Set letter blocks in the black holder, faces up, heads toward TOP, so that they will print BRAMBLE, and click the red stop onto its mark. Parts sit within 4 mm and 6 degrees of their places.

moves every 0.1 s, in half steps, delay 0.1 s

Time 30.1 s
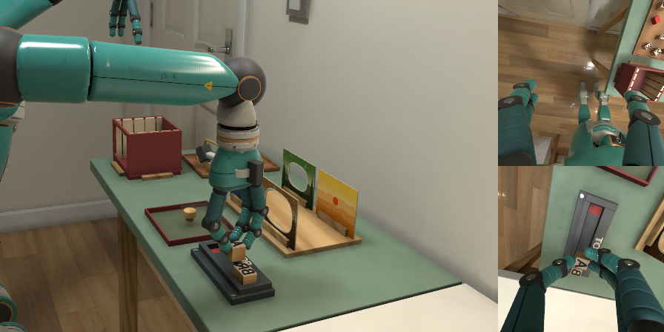C519 R501594443501600500567499574015t500484645i512513645m488517647e430529418 L424543620500600501555501416126t500575645i512426647m488426647e365519651

R500526500
R502520501m500493497
R503512499
R502508496
R502504496
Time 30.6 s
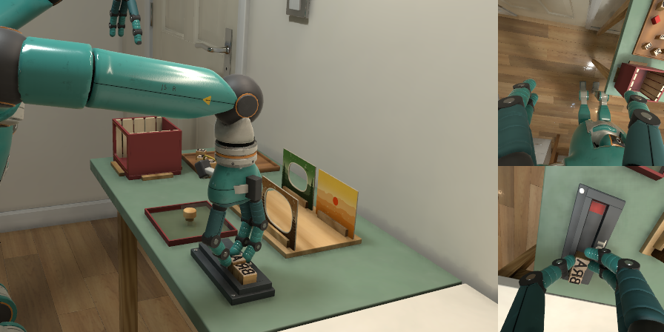C519 R501599443502600500567499574015t500483645i512513645m488516647e431529418 L424543620500600501555501416126t500575645i512426647m488426647e365519651

R502502496
R501500498
hold
hold
Rt500502500m500497499
Rt500501500m500499500
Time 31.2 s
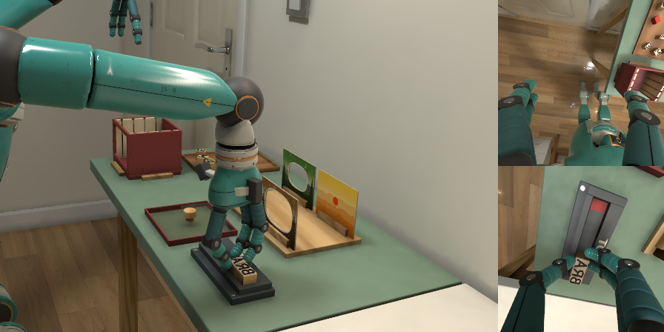C519 R501600443502600500567499574015t500483645i512513645m488517647e431529418 L424543620500600501555501416126t500575645i512426647m488426647e365519651

Rt500499500i500502500m500502500
Rt500497500i500503500m500503500
Rt500496500i500504500m500503500
hold
Ri500504501m500502500
